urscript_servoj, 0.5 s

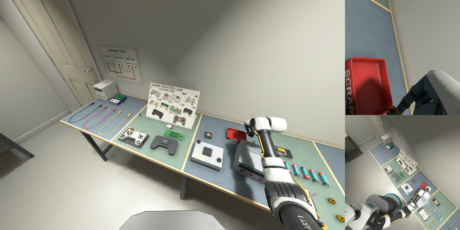R joints 31 33 72 30 -62 -34, 580 -521 108, 11 -35 -93, 96 29 0, 3, tips 15 33 124, 16 58 125, 7 45 64, -10 43 57, -22 41 52. Torso joints 380. Base. Camera 85 -9 691, 76 -1 -65, -1 -100 0
servoj([0.5434, 0.5777, 1.2546, 0.5153, -1.0835, -0.5988])
rq_move(248)
set_thumb([0.015, 0.033, 0.124])
set_index([0.016, 0.058, 0.125])
set_middle([0.007, 0.045, 0.064])
set_ring([-0.010, 0.043, 0.057])
set_little([-0.022, 0.041, 0.052])
set_torso([0.380])
set_base([0.000, 0.000, 0.0000])

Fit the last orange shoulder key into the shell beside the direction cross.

servoj([0.5429, 0.5786, 1.2543, 0.5170, -1.0828, -0.5993])
rq_move(255)
set_thumb([0.016, 0.039, 0.123])
set_index([0.017, 0.052, 0.123])
set_little([-0.021, 0.041, 0.052])
set_base([0.047, 0.155, -0.0305])
